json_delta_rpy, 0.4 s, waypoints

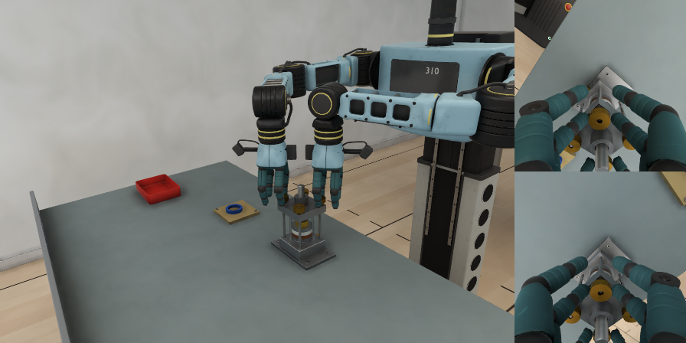R 566 -47 145, 0 0 -100, -72 -69 0, 26, tips 19 -21 131, 19 21 131, -19 21 131, -19 -21 131. L 481 42 145, 0 0 -100, 77 64 0, 25, tips 19 21 131, 19 -21 131, -19 -21 131, -19 21 131. Base. Camera 1025 622 530, -49 -79 -37, -83 55 -6

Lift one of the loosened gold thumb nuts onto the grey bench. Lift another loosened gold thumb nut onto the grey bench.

{"right": {"position": {"x": -16.2, "y": -5.5, "z": 0.1}, "rotation": {"roll": 0.0, "pitch": -0.1, "yaw": -53.4}, "grip": 0.25, "thumb": {"thumb_x": 0.0, "thumb_y": -1.0, "thumb_z": 0.0}, "index": {"index_x": 0.0, "index_y": 1.0, "index_z": 0.0}, "middle": {"middle_x": 0.0, "middle_y": 0.5, "middle_z": 0.0}, "ring": {"ring_x": 0.0, "ring_y": -1.0, "ring_z": 0.0}}, "left": {"position": {"x": 15.1, "y": 3.8, "z": -0.4}, "rotation": {"roll": 0.0, "pitch": -0.1, "yaw": -49.5}, "grip": 0.24, "thumb": {"thumb_x": 0.0, "thumb_y": 1.0, "thumb_z": 0.0}, "index": {"index_x": 0.0, "index_y": -0.6, "index_z": 0.0}, "middle": {"middle_x": 0.0, "middle_y": 0.6, "middle_z": 0.2}, "ring": {"ring_x": 0.0, "ring_y": 1.0, "ring_z": 0.0}}, "base": {"forward": -0.1, "left": -0.1, "turn_left": 0.0}}
